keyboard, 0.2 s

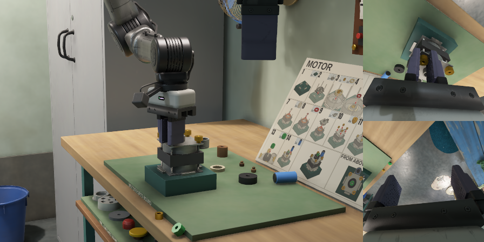R 93 58 708, 0 100 0, -10 0 -99, 94. L -21 287 1175, 0 100 0, -69 1 72, 16. Base. Camera 418, 0 21 98, 100 0 0

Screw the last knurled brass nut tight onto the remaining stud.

L> d1 e23 x7
